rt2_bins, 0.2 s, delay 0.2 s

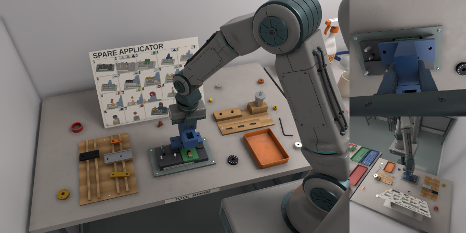R 438 242 920, 0 0 -100, -2 -100 0, 30. Base. Camera -194 429 1677, 68 -16 -72, -25 -97 -2

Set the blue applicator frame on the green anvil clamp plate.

0 128 128 128 128 128 128 209 128 128 128
